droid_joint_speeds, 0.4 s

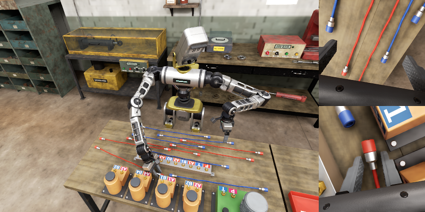R joints 79 9 -124 44 -42 43 -65, 573 -45 818, 8 43 -90, 98 -18 0, 30. L joints 13 75 -15 135 78 -100 -30, 293 310 980, 0 0 -100, -98 -20 0, 110. Torso joints 469. Base. Camera 1146 199 1838, -74 -27 -62, -29 95 -6

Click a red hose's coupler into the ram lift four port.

[0.00, 0.00, 0.00, 0.00, 0.00, 0.00, 0.00, 1.00, 0.00, 0.00, 0.00, 0.00, 0.00, 0.00, 0.00, 0.00, 0.000, 0.000, 0.000, 0.000]
